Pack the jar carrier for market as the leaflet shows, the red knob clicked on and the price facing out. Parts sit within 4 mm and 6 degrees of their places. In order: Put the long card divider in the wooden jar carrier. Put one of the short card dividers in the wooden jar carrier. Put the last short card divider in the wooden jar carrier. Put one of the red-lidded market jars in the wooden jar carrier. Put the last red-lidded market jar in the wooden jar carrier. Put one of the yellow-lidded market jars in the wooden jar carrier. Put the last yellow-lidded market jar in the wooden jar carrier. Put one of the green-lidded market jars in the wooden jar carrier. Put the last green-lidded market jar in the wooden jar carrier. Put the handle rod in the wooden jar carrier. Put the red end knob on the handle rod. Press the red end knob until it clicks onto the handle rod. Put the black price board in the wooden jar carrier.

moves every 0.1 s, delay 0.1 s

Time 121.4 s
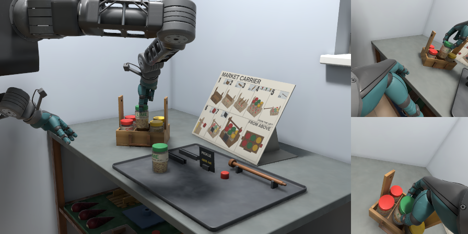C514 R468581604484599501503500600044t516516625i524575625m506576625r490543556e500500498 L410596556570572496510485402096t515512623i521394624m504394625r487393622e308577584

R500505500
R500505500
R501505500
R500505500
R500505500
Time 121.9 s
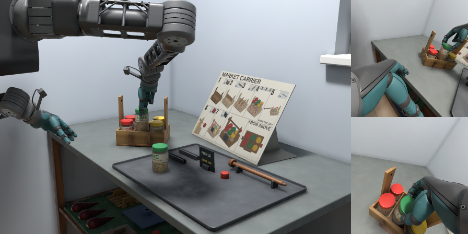C514 R468584604484599501503500600044t516516625i524575625m506576625r490543556e500502499 L410596556570572496510485402096t515512623i521394624m504394625r487393622e308577584

R500505500
R501505500
R500505500
R500505500
R500505500
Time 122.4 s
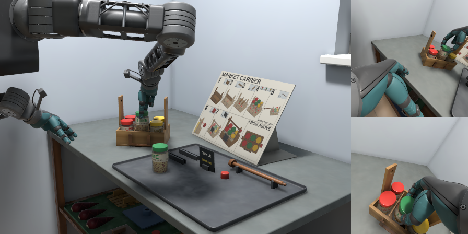C514 R468587604484599501503500600044t516516625i524575625m506576625r490543556e500503500 L410596556570572496510485402096t515512623i521394624m504394625r487393622e308577584

R501505500t501521496m499490498
R500505500
R500505501
R500505501
R501505501
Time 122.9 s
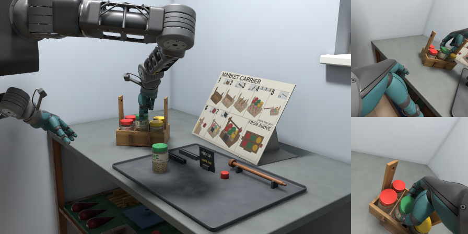C514 R468590604484599501503500600044t515517625i524575625m505576625r490543556e500504500 L410596556570572496510485402096t515512623i521394624m504394625r487393622e308577584

R500505500
R500505500
R500505500
R500505500
R500505500
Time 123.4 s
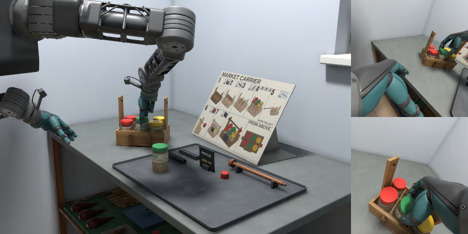C514 R468593604484599501503500600044t515517625i524575625m505576625r490543556e500506501 L410596556570572496510485402096t515512623i521394624m504394625r487393622e308577584

R500505500
R501505500
R501505500t500521495m501490497
R500505500
R500505500
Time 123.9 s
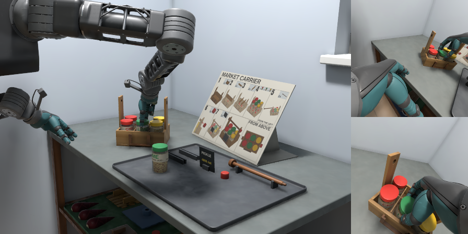C514 R468596604484599501503500600044t515517624i524575625m506576625r490543556e500507502 L410596556570572496510485402096t515512623i521394624m504394625r487393622e308577584

hold
R500499500
hold
hold
hold
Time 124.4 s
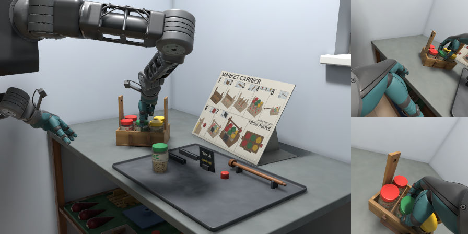C514 R468596604484599501503500600044t514516624i524574625m507576625r490543556e499508502 L410596556570572496510485402096t515512623i521394624m504394625r487393622e308577584

hold
Rt503522496
R500500500t502518497i499492499m499492498
Rt501507500i500497500m500497500
Rt500499500i500501500m500501500
Rt500497500i500503500m501503500
Rt500496500i500505500m500505500
Rt500495500i500507500m500506500r500498504
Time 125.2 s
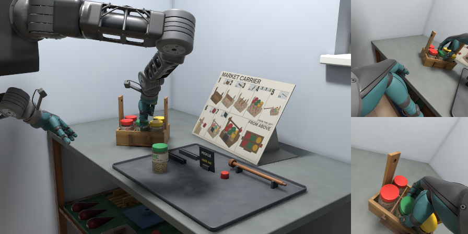C514 R468596604484599501503500600049t514513624i525577625m507578625r490543556e500508502 L410596556570572496510485402096t515512623i521394624m504394625r487393622e308577584

Rt500497500i499505500m500504500r500499505
Rt501499500r500499505
R500499499r500499505
R501489499r500499505
R502477496t500501500
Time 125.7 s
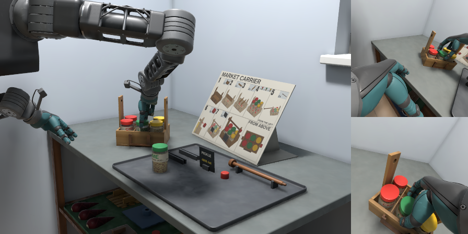C514 R468596604484599501503500600058t515510624i524582625m507583625r490541563e500508502 L410596556570572496510485402096t515512623i521394624m504394625r487393622e308577584

R505467485
R509467470499499500500
R513477455499498501500
R515490447500497501500
R515499443500497501500
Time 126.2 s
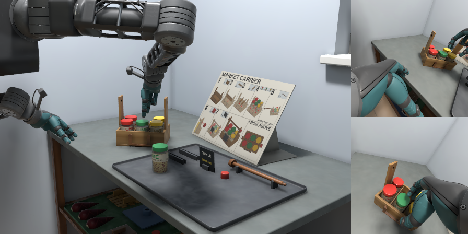C514 R472582590484599500501500600057t515511624i524583625m507583625r490541566e499501487 L411596556570572496510485402096t515512623i521394624m504394625r487393622e308577584

R516500442500496500500
R517500442499496500500
R517500443499497501500
R516500443499497501500
R516501443500496501500e463501452
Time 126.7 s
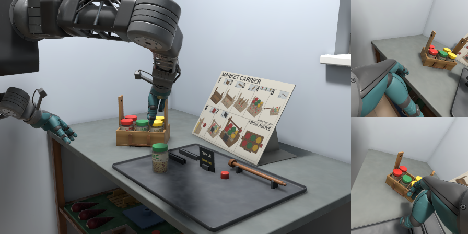C514 R480582561483599499496500600057t515511624i524583625m507583625r490541566e488501457 L410596556570572496510485402096t515512623i521394624m504394625r487393622e308577584

R517501443500496500500e462504458
R517501445500497500500
R513505454499497500500
R510510466
R506509482
